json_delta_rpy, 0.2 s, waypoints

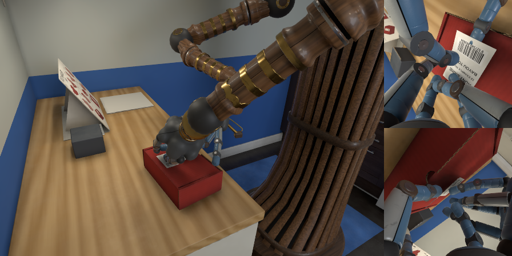R 657 5 972, 80 9 -59, 59 6 81, 31, tips 0 -29 178, 142 0 161, 0 22 179, -140 0 163. L 717 7 968, 3 -71 -71, -95 20 -25, 0, tips 0 -27 160, 32 -5 189, -1 -35 190, -21 -5 186. Base. Camera 950 608 1382, -41 -79 -46, -89 46 1

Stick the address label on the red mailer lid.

{"right": {"position": {"x": -1.9, "y": 0.1, "z": 0.1}, "rotation": {"roll": 0.0, "pitch": -0.6, "yaw": 0.0}, "grip": 0.15, "thumb": {"thumb_x": 0.0, "thumb_y": 2.1, "thumb_z": 0.6}, "index": {"index_x": 2.1, "index_y": 0.0, "index_z": -1.6}, "middle": {"middle_x": 0.0, "middle_y": 0.2, "middle_z": -0.4}, "ring": {"ring_x": -5.2, "ring_y": 0.0, "ring_z": -4.7}}, "left": {"position": {"x": -2.4, "y": -0.3, "z": -2.9}, "rotation": {"roll": 0.0, "pitch": 0.4, "yaw": -0.1}, "thumb": {"thumb_x": 0.0, "thumb_y": -1.3, "thumb_z": -1.7}, "index": {"index_x": 0.1, "index_y": 0.0, "index_z": 0.3}, "middle": {"middle_x": 0.0, "middle_y": 2.9, "middle_z": -0.7}, "ring": {"ring_x": -29.5, "ring_y": 8.0, "ring_z": 7.0}}, "base": {"forward": -0.4, "left": 0.1, "turn_left": 0.0}}
